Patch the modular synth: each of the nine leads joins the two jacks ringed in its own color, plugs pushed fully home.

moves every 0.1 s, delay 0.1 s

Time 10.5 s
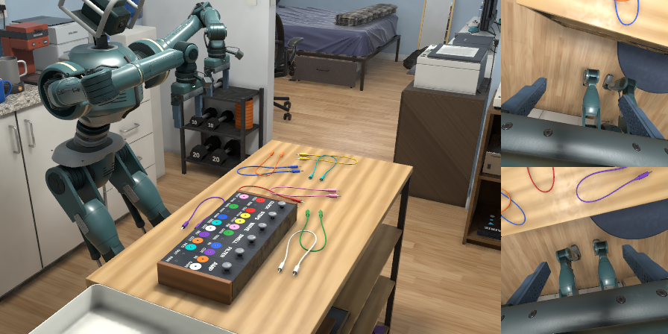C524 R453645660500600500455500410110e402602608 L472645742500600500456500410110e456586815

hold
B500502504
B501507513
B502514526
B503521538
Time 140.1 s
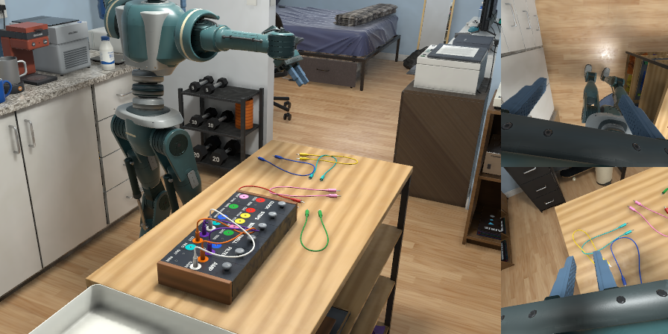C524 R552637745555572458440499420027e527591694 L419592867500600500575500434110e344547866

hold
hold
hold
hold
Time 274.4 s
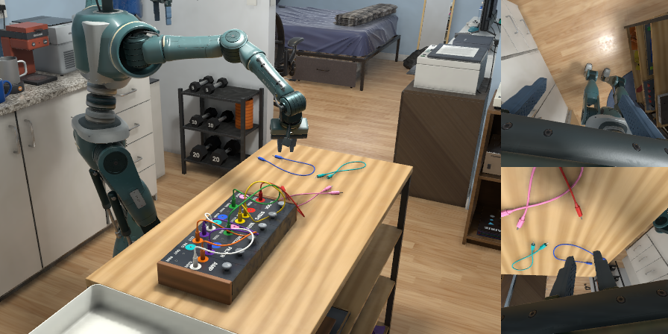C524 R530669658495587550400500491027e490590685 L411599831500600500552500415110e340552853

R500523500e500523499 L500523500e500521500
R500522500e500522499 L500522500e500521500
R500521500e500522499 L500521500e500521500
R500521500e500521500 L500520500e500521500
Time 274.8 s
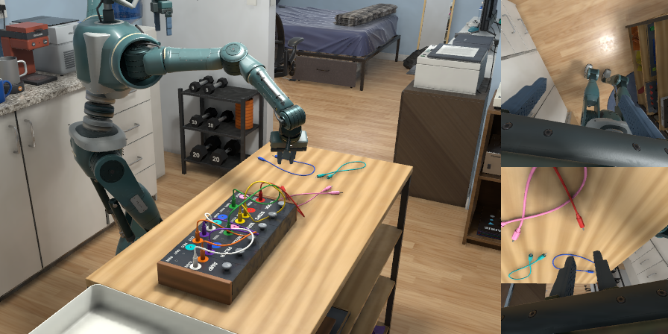C524 R530680658495587550400500491027e490600685 L411609832500600500552500415110e340562853

R500520500e500521500 L500520500e500521500
R500520500e500521500 L500520500e500521500
R500520500e500521499 L500521500e500521500
R500521500e500521499 L500521500e500521500
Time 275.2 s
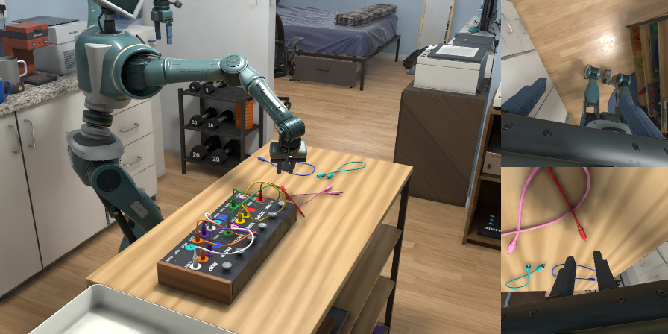C524 R530688658495587550400500491027e490609685 L411618832500600500552500415110e340571853

R500519500e500520500 L500519500e500521500
R500514500e500516501 L500513500e501518499
L500506500e501510499
hold
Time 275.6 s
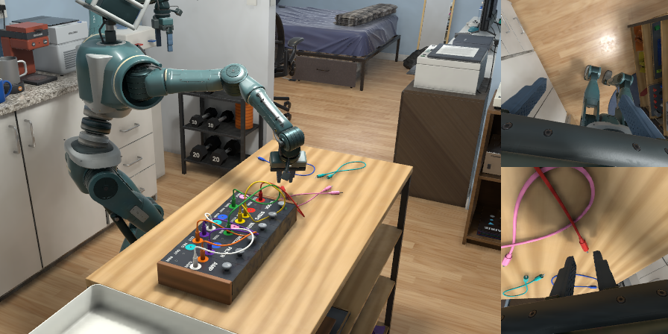C524 R530696658495587550400500491027e490617685 L411625832500600500552500415110e340579853

hold
hold
hold
R499507502500498500500 L500501500
R499514504500496500500
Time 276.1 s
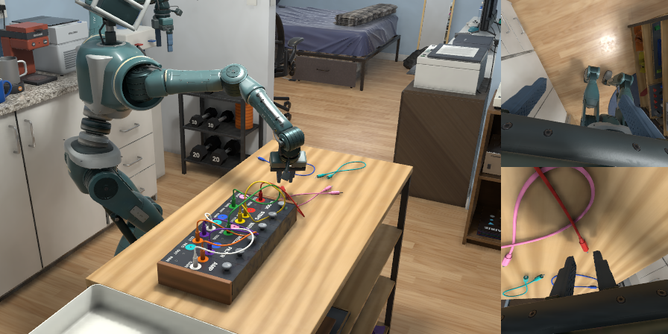C524 R530695658495587550400500491027e490618685 L411624832500600500552500415110e340580853

R500518505500496500500
R500517505500497500500
R499515504500498500500
R499512503
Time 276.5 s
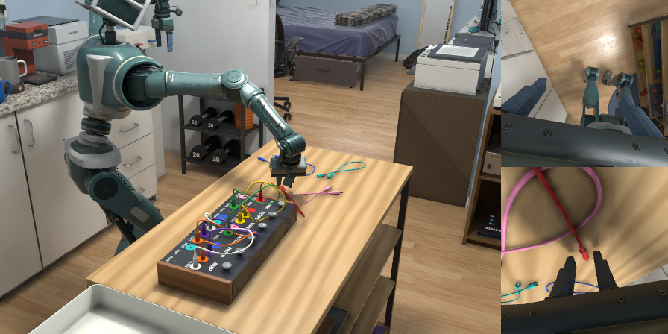C524 R530702660493587549401500486027e490622685 L411625832500600500552500415110e340580853

R500509502
R500507502
R500504501
hold
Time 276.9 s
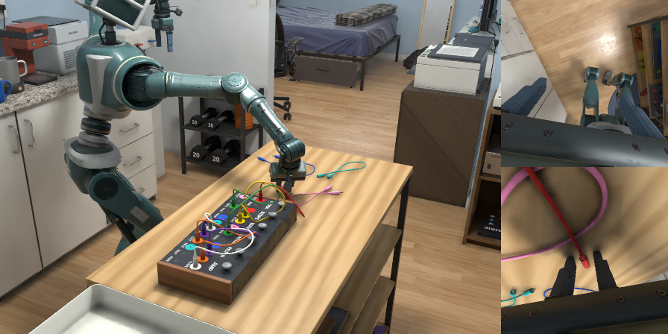C524 R530705661492587549401500485027e490625686 L411625832500600500552500415110e340580853

R500504501500500500473
hold
hold
hold
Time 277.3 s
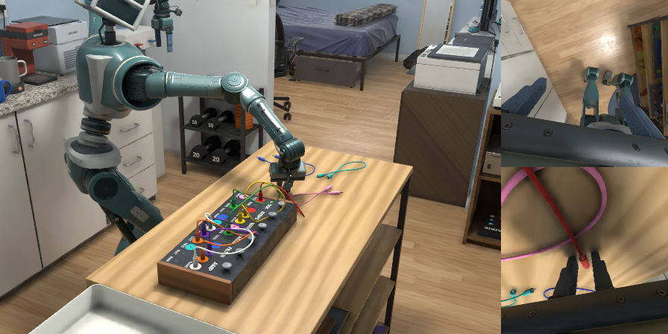C524 R530705661493587549401500485018e490625686 L411625832500600500552500415110e340580853

hold
hold
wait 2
R500493500
R499481498499499500500
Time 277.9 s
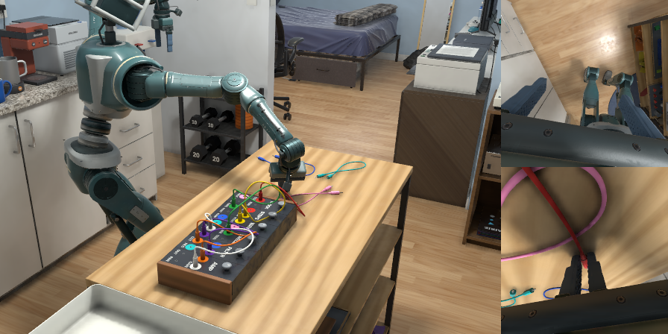C524 R530705661492587549401500485011e490625686 L411625832500600500552500415110e340580853

R496471493497497500500e500479505
R493469486493495499500e499476508
R489471475487491497500e499478513
R486473465482488495500e498480518
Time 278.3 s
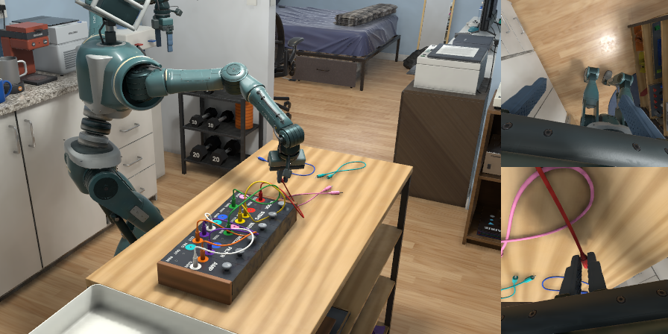C524 R528694657491590542402500479011e490617688 L411625832500600500552500415110e340580853

R484472461480486494500e497482520
R484470460479485493500e497483520
R486466462481486493500e495482518
R488462465482487492500e495481515
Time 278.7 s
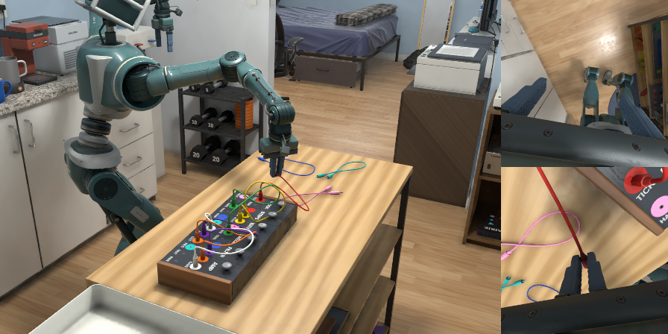C524 R521681640495599513409501459011e489609696 L411625832500600500552500415110e340580853

R487468464483487491500e494482513
R487476462482486489500e495485509
R486487458481485487500e495486504
R487493456480483484500e496487497
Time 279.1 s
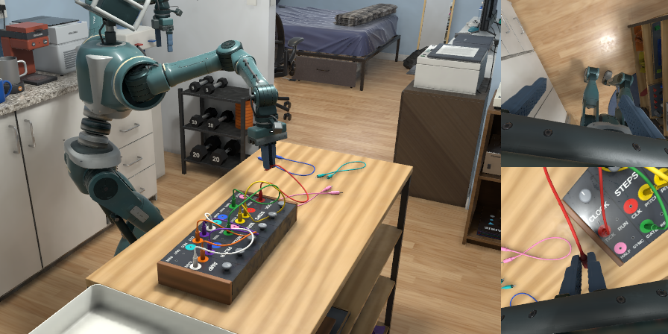C524 R516669625510599488419501442011e486601701 L411625832500600500552500415110e340580853

R486496455480483483500e495483487
R486496456481483482500e494481476
R485496456483482481500e494483464
R486497458484483480500
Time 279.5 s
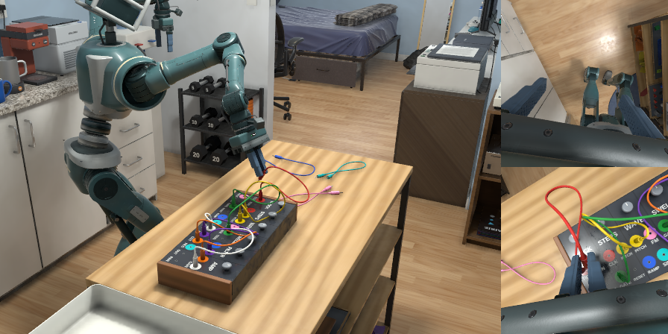C524 R510667606539586469436501423011e484594696 L411625832500600500552500415110e340580853

R488499463485484480500
R490502471487486482500
R492508485491490487500
R496516500495494493500
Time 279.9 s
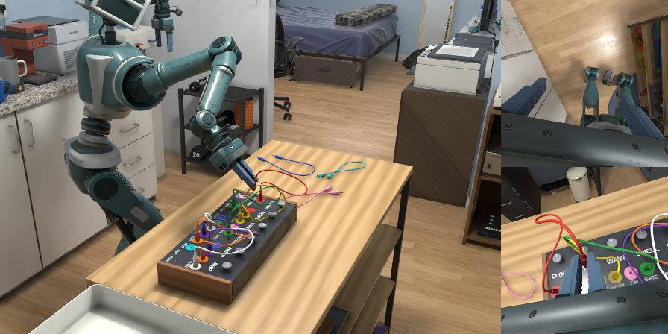C524 R505667592567566466454500411011e482594677 L411625832500600500552500415110e340580853

R498522511498497497500
R499525516e501506497
R499522515500500500500
R499517512
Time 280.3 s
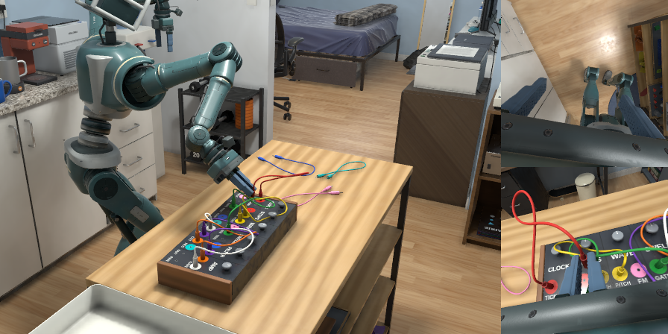C524 R504676597572561467458500409011e483597672 L411625832500600500552500415110e340580853

R500509506
hold
R500501500
hold
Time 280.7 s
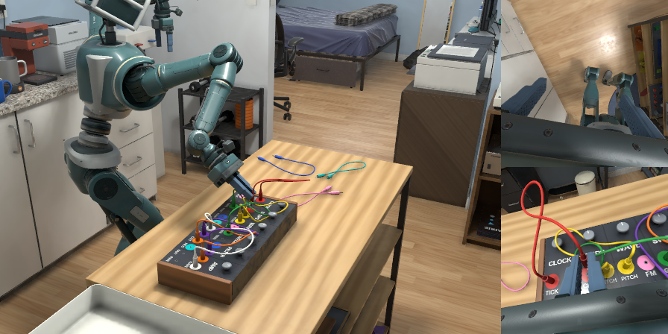C524 R504679599571562467458500409011e483598673 L411625832500600500552500415110e340580853

hold
hold
hold
hold
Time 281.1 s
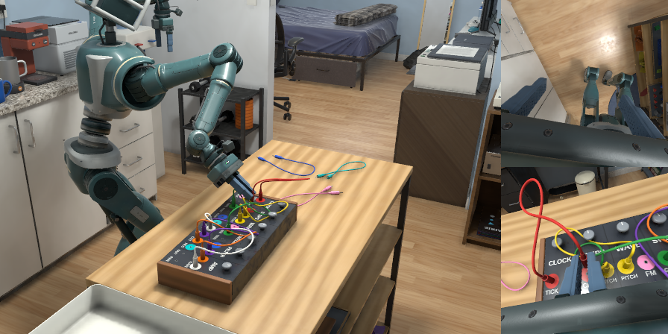C524 R504680599571562467458500409011e483599673 L411625832500600500552500415110e340580853

hold
R498506504496500493500
R496510507493500487500
R496508504494500490500
hold
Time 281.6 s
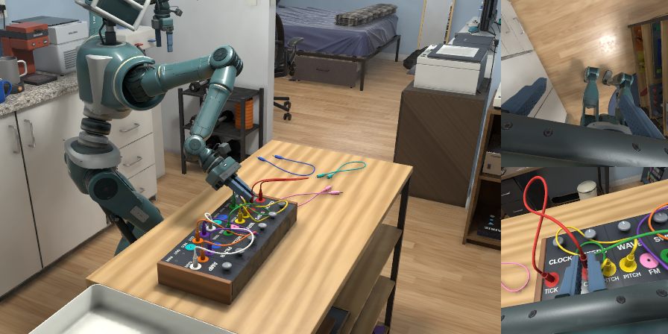C524 R503682600577553464458499409011e483601670 L411625832500600500552500415110e340580853

hold
hold
hold
hold
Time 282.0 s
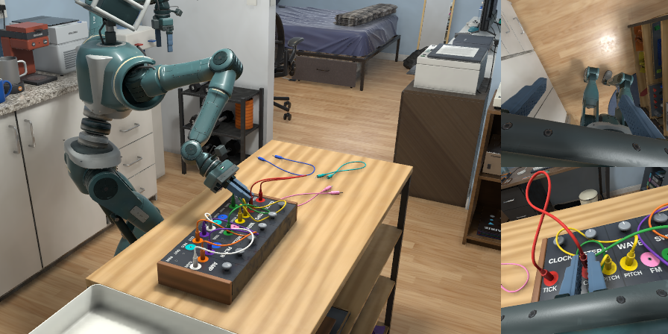C524 R503682601579550463458498409011e483602669 L411625832500600500552500415110e340580853

hold
hold
R500501500
R500502500
R500504500
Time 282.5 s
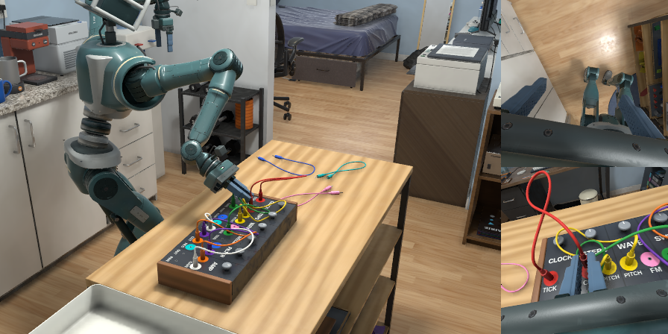C524 R503682601579550463458499409011e483602669 L411625832500600500552500415110e340580853

R500506500
R500507500
R499507501
R499509501
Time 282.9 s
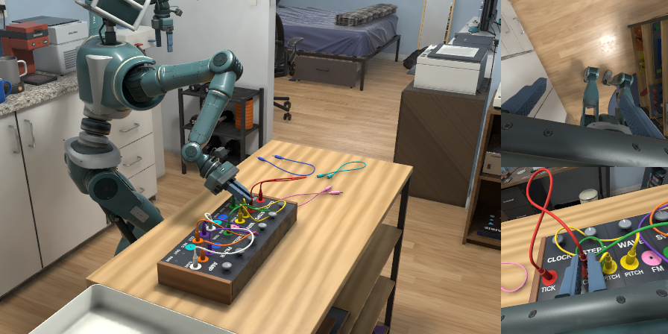C524 R503684601579549463458498409011e483603668 L411625832500600500552500415110e340580853

R500509500
R499509500501500501500e498500494
R499509500501500502500e498499495
R500511500e500502498
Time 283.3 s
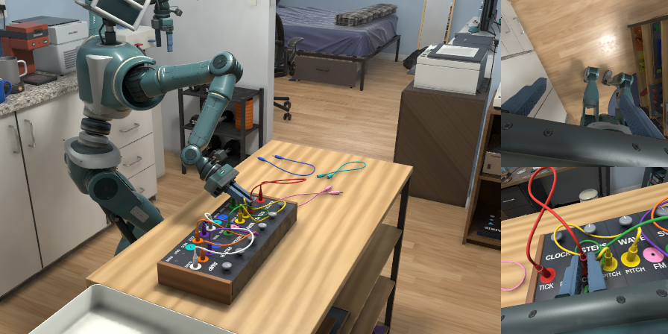C524 R503686601579549463459498409011e483604667 L411625832500600500552500415110e340580853

R500512500502501503500
R499511500502500503500
R499513500
R499516500502500504500
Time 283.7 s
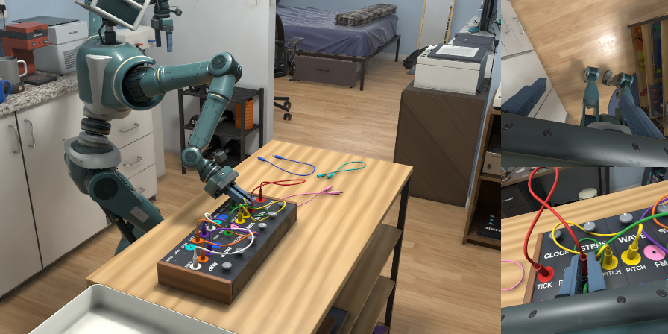C524 R503687601579549463458498409011e483605666 L411625832500600500552500415110e340580853

R500517500
R499518500503501505500
R501502499500500500500
hold
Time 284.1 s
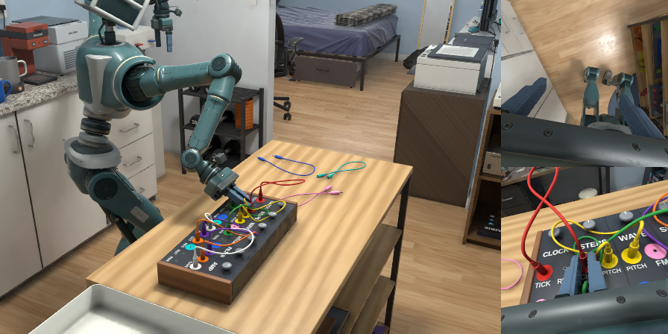C524 R503688601579549463458498409011e483606666 L411625832500600500552500415110e340580853

hold
hold
R501500499500500500500
hold
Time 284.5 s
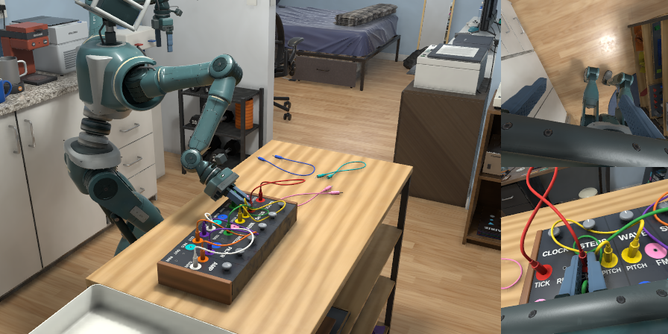C524 R503689601579549463459498409011e483606666 L411625832500600500552500415110e340580853

hold
R501501499500501500500
R501501499500501500511
hold
hold
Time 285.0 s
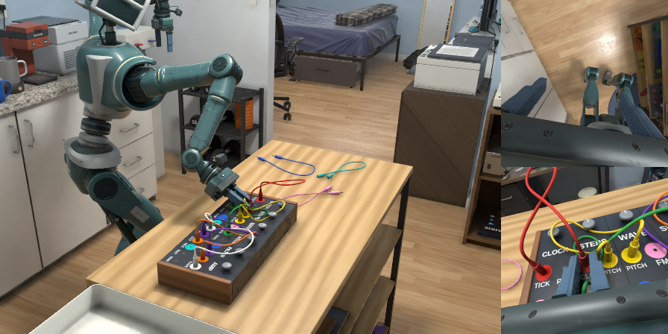C524 R503689601578550463458498409020e483606666 L411625832500600500552500415110e340580853

hold
R499499500
R493491503
R486481506
R480473509e500484512
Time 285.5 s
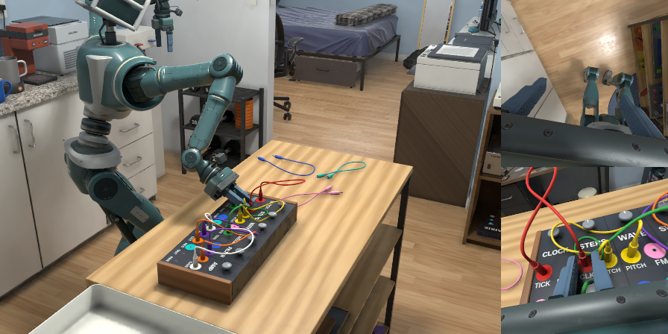C524 R502687601578550463458498409022e483605667 L411625832500600500552500415110e340580853

R478471510e499483511
R481475509
R487483506
R493490503
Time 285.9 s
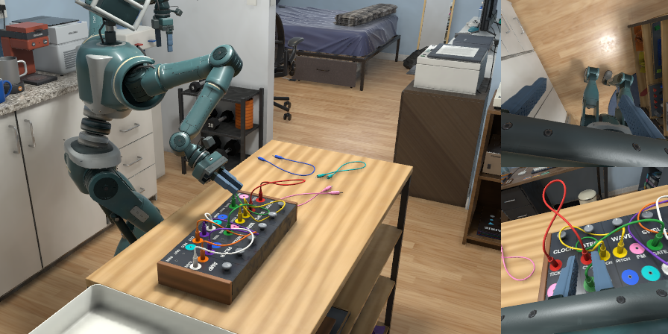C524 R493676605578550463458498409022e483599672 L411625832500600500552500415110e340580853

hold
R500500500
hold
hold
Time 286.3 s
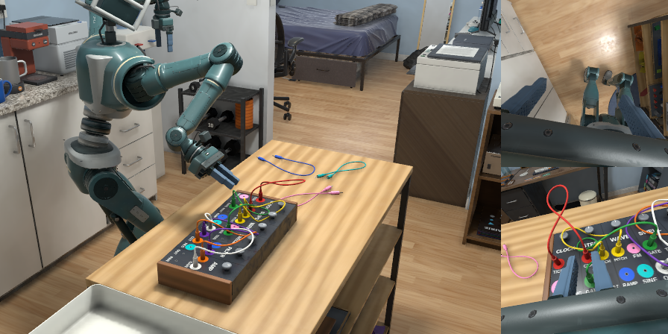C524 R491674606578550463458498409022e483598673 L411625832500600500552500415110e340580853

hold
R500487500500500500506
R500472500
R500463501e497482520
R500461500e496481520
